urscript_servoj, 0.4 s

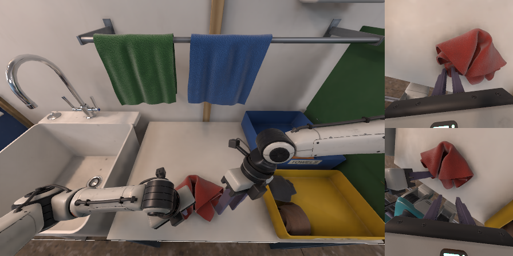R joints 96 48 -114 131 98 -59 56, 262 -108 890, -23 27 -93, 30 -89 -34, 44. L joints 40 28 -79 129 41 -97 119, 262 40 798, 7 -13 -99, 48 -87 15, 15. Torso joints 386. Base. Head 0 45. Camera 151 0 1358, 71 0 -71, 0 -100 0
servoj([1.6754, 0.8357, -1.9947, 2.2822, 1.7064, -1.0301, 0.9807]) # right
rq_move(168) # right
servoj([0.6898, 0.4812, -1.3836, 2.2461, 0.7197, -1.6932, 2.0767]) # left
rq_move(225) # left
set_torso([0.386])
set_base([0.000, 0.000, 0.0000])
set_head([-0.0003, 0.7870])

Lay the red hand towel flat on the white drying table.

servoj([0.6929, 0.4669, -1.3823, 2.2330, 0.7214, -1.6965, 2.0762]) # left
rq_move(241) # left
set_base([0.000, 0.000, -0.0002])
set_head([0.0016, 0.7870])
